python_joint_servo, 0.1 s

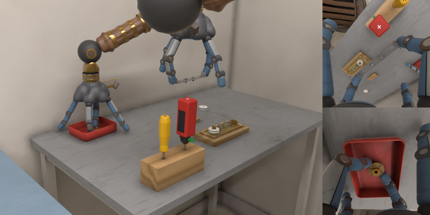R joints 42 69 -108 57 80 -64 -69, 777 -393 23, 0 -1 -100, -2 100 -1, 35, tips 0 -28 178, 123 0 175, 0 27 178, -123 0 175. L joints 1 67 -86 108 69 -100 -31, 438 -204 279, 0 0 -100, 71 71 0, 122, tips 0 71 179, 116 0 177, 0 -70 178, -116 0 177. Torso joints 516. Base. Camera 496 803 519, 2 -95 -32, -100 -3 2
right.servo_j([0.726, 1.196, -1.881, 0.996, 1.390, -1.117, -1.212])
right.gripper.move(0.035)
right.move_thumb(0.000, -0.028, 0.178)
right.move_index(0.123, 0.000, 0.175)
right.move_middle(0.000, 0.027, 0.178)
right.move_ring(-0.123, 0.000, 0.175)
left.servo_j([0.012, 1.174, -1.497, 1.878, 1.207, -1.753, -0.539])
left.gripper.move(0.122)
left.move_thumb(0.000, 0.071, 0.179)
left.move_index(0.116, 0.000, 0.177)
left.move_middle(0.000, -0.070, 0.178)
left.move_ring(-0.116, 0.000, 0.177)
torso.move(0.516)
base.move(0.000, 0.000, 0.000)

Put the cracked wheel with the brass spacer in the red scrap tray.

right.servo_j([0.723, 1.207, -1.902, 0.999, 1.410, -1.105, -1.207])
right.gripper.move(0.021)
right.move_thumb(0.000, -0.026, 0.177)
right.move_index(0.125, 0.000, 0.174)
right.move_middle(0.000, 0.024, 0.177)
right.move_ring(-0.125, 0.000, 0.174)
left.servo_j([0.012, 1.175, -1.495, 1.878, 1.209, -1.754, -0.539])
left.gripper.move(0.107)
left.move_thumb(0.000, 0.057, 0.177)
left.move_index(0.115, 0.000, 0.177)
left.move_middle(0.000, -0.049, 0.175)
left.move_ring(-0.115, 0.000, 0.177)
torso.move(0.515)
